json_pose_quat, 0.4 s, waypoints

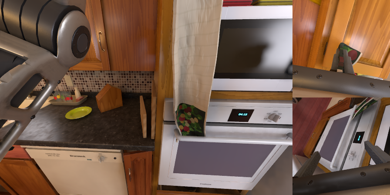R 341 -515 1245, 34 62 -71, 42 57 71, 110. L 407 -4 1687, 93 -27 25, -30 -95 7, 3. Head 10 24. Camera 131 16 1353, 90 16 -41, 17 -98 0
{"right": {"position": [0.341, -0.515, 1.245], "rotation": [0.078, 0.268, 0.884, 0.375], "gripper": 0.110}, "left": {"position": [0.407, -0.004, 1.687], "rotation": [0.140, 0.607, -0.064, 0.780], "gripper": 0.003}, "head": [0.175, 0.420]}

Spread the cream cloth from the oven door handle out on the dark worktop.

{"left": {"position": [0.426, 0.088, 1.703], "rotation": [0.095, 0.624, 0.004, 0.775], "gripper": 0.001}, "head": [0.175, 0.418]}
